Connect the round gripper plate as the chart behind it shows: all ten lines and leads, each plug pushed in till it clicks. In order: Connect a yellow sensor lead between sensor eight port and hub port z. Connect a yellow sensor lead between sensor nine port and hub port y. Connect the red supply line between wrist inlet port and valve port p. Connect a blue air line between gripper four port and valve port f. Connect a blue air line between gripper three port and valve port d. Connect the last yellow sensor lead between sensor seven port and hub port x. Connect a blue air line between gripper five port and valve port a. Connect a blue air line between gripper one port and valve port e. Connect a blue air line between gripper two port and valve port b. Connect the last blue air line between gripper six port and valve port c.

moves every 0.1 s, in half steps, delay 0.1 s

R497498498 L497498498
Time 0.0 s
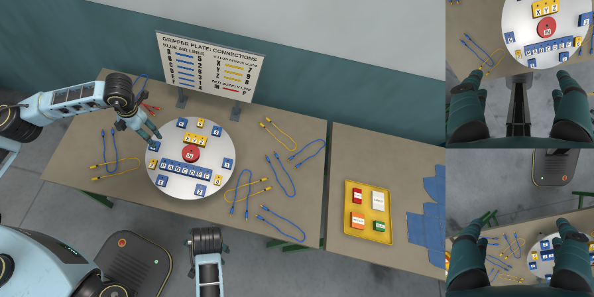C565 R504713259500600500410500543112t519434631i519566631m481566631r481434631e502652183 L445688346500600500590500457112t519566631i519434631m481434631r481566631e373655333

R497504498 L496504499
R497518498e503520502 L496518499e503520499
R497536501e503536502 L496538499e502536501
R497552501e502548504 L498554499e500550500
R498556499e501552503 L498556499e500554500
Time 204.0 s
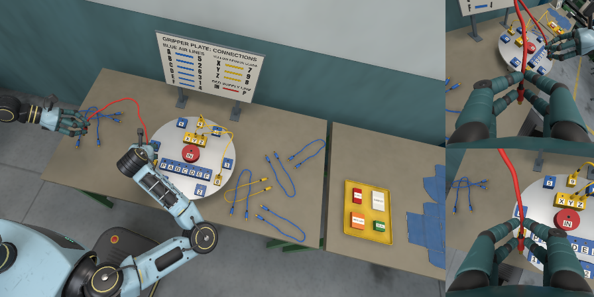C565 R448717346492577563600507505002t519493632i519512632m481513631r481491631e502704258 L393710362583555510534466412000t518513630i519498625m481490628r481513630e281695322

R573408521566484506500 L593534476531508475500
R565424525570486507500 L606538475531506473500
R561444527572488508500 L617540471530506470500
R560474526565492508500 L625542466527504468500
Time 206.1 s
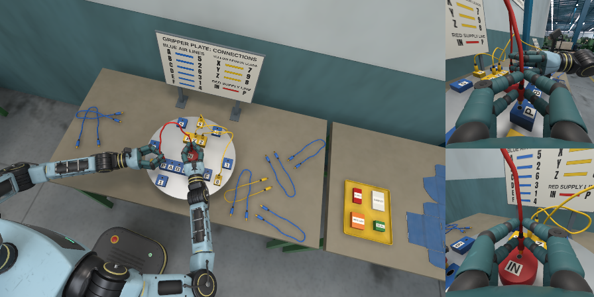C565 R485742359482503598598500518002t519493632i519512632m481513631r481491631e498724230 L454743349598502519519496402000t518512630i519498625m481491629r481514631e326738319

R496498499 L497498501
R494498501
hold
L496498499
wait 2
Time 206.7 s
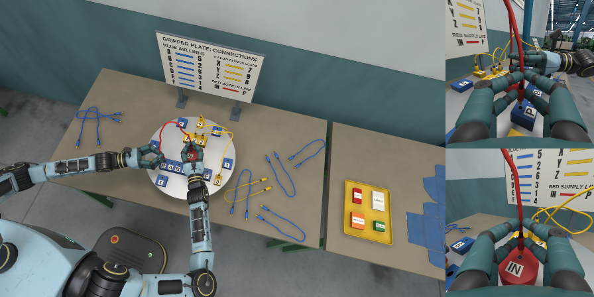C565 R485742360482503598598500518002t519493632i519512632m481513631r481491631e498724230 L454743349598502519519496402000t518512630i519498625m481491629r481514631e326738320

hold
R496506492503500499500 L493506496501500498500
R496514488504500501500 L489514495503500499500
R496518492504500501500 L493516496
R494516501 L502514497
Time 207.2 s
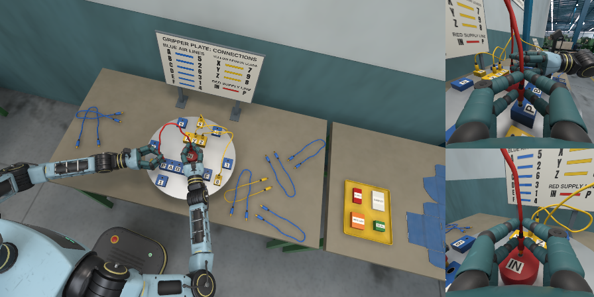C565 R485744358482501598598500518002t519493632i519512632m481513631r481491631e497726230 L453745349598501519519496402000t518512630i519498625m481491629r481514631e325738319

R496514507 L508512498
R494512508 L507512500i500520488
hold
R496504502 L501504498
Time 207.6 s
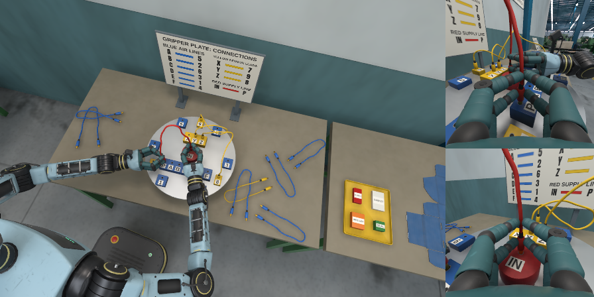C565 R484746360482501598598499518002t519493632i519511632m481513631r481491631e496727231 L455747349598501519519497402000t518512630i519498625m481491629r481514631e327738319

R497506501 L498506499t500480489
R497510501 L498510499
R498510499
hold
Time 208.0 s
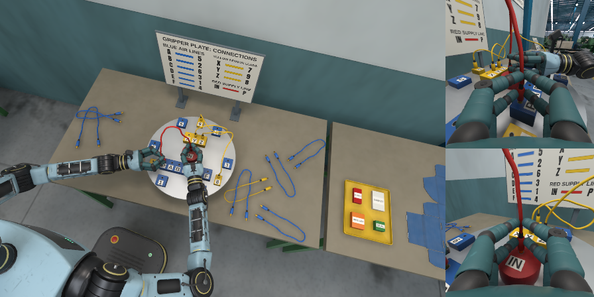C565 R484747360482501598598499518002t519493632i519511632m481513631r481491631e496727231 L455748349598501519519497402000t518512630i519498625m481491629r481513631e327739319

hold
hold
R498510499 L498508499
R498516499 L498514499
R498520499e490516500 L498518499
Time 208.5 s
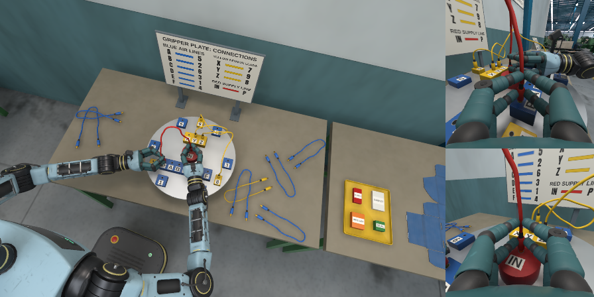C565 R484747359482500598598499518002t519493632i519511632m481513631r481491631e495728232 L455748348598501519519497402000t518512630i519498625m481491629r481513631e327739319

R498522499e490516500 L500520500
Re492512502
Rr500533478
hold
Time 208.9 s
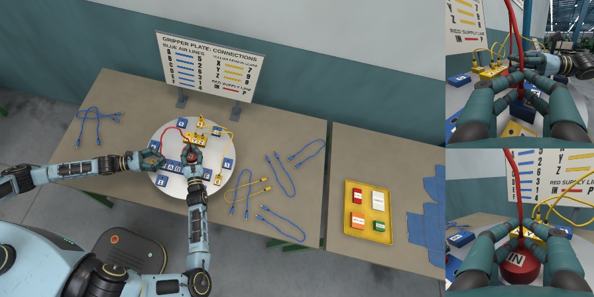C565 R484749359482500598598499518002t519493632i519511632m481513631r481491631e494729232 L455749348598500519519497402000t518512630i519498625m481491629r481513631e328739319

hold
R499512502
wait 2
Le499498504
Le499494509
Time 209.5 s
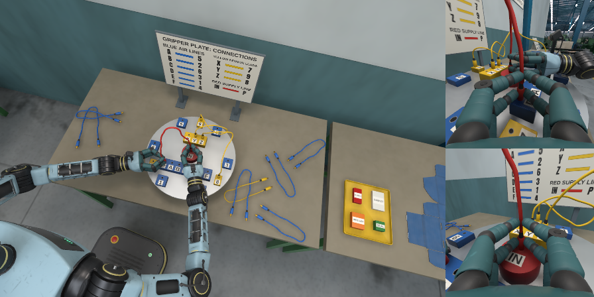C565 R484749359482500598598499518002t519493632i519511632m481513631r481491631e494729232 L455749348598500519519497402000t518512630i519498625m481491629r481513631e328739319

Le499490512
Le499486516
Rt500523486i500466479m500467480r500531480 Lt500481491i500517490m500526485r500469482e499486516
R499510502t500512493i500479489m500479490r500518490 L500506500t500489495i500507497m500515492r500480490
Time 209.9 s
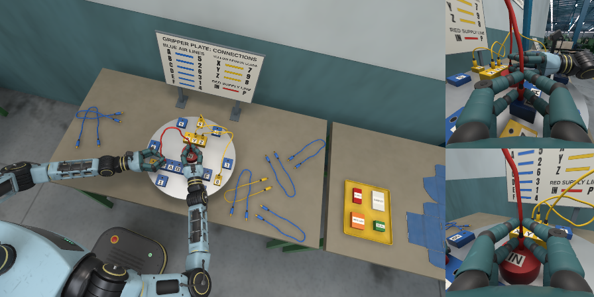C565 R484749359482500598598499518002t519493632i519511632m481513631r481491631e494729232 L455749348598500519519497402000t518512630i519498625m481491629r481513631e327737321

R499508502t500497498i500497497m500496498r500500498 L500504500t500500499i500492504m500499500r500496498
R499506502t500491499i500505499m500503500r500492500 L500502500t500505501i500485505m500493502r500503500
R499504502t500490500i500507500m500503500r500492500 L499502502500500500500t500505501i500483506m500492502r500504500
Ri500508501m500503500r500492501 L497500501i500484505m500493502
